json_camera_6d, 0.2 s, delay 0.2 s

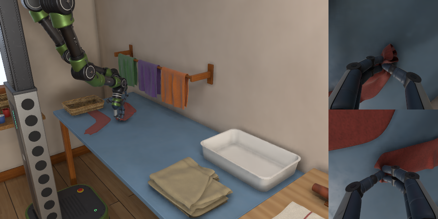R -298 53 1952, 9 84 53, 37 -52 77, 0, tips 0 -5 141, 12 6 144, -12 6 144. L -316 -61 2233, 1 93 36, 62 -29 73, 0, tips 0 5 141, 12 -7 144, -12 -8 144. Base. Camera 811, -3 -93 -38
{"right": {"position": [-0.298, 0.053, 1.952], "rotation": [-0.924, -0.125, 0.362, 0.372, -0.521, 0.768], "gripper": 0.000, "thumb": [0.000, -0.005, 0.141], "index": [0.012, 0.006, 0.144], "middle": [-0.012, 0.006, 0.144]}, "left": {"position": [-0.316, -0.061, 2.233], "rotation": [-0.782, -0.215, 0.585, 0.623, -0.287, 0.728], "gripper": 0.000, "thumb": [0.000, 0.005, 0.141], "index": [0.012, -0.007, 0.144], "middle": [-0.012, -0.008, 0.144]}, "base": [0.000, 0.000, 0.000]}

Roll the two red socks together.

{"right": {"position": [-0.313, 0.016, 1.917], "rotation": [-0.928, -0.122, 0.351, 0.341, -0.654, 0.675], "gripper": 0.000, "thumb": [0.000, 0.013, 0.131], "index": [0.012, -0.009, 0.136], "middle": [-0.012, -0.010, 0.136]}, "left": {"position": [-0.334, -0.101, 2.201], "rotation": [-0.788, -0.214, 0.578, 0.616, -0.312, 0.724], "gripper": 0.000, "thumb": [0.000, -0.012, 0.131], "index": [0.012, 0.009, 0.136], "middle": [-0.012, 0.008, 0.136]}, "base": [0.000, 0.000, 0.000]}
